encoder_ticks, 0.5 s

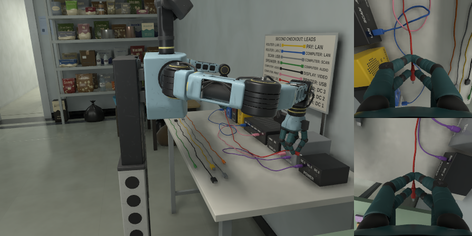R joints 84 50 -91 98 88 -84 28, 487 -206 149, -3 4 -100, 94 35 -1, 0, tips 19 -1 130, 19 7 132, -19 11 130, -19 -10 130. L joints 59 88 -68 96 90 -81 3, 409 488 138, -1 -4 -100, -100 7 0, 0, tips 18 1 130, 19 -7 132, -19 -11 130, -19 10 130. Torso joints 770. Base. Camera 0 -1107 560, 8 96 -29, 100 -9 -3
3008,2612,1012,3166,3052,1091,2366,0,19,-1,130,19,7,132,-19,11,130,-19,-10,130,2714,3050,1278,3139,3077,1128,2085,0,18,1,130,19,-7,132,-19,-11,130,-19,10,130,770,0,0,2048

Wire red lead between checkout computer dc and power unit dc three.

2981,2600,1000,3143,3030,1112,2142,0,19,28,108,19,-37,92,-19,-31,96,-19,32,96,2694,2939,1268,3197,3004,1138,2069,0,18,-28,108,19,38,92,-19,30,97,-19,-30,97,770,0,0,2048
